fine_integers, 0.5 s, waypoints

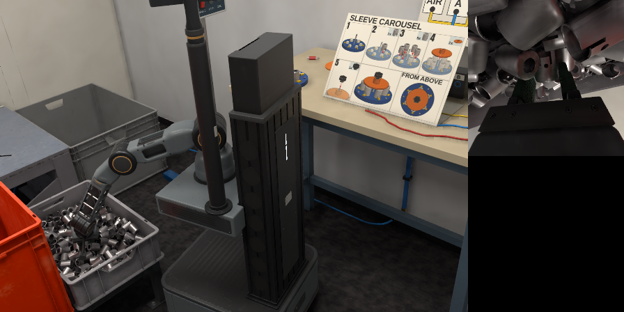R 598 225 343, 52 -26 -82, 62 77 14, 41. Base. Camera -794 1132 1543, 49 -72 -50, -85 -51 -9
59766,22481,34289,8858,23663,-881,4059,0,0,0

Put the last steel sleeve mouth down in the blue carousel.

59825,22559,33900,8837,23657,-890,4058,1,-6,-1
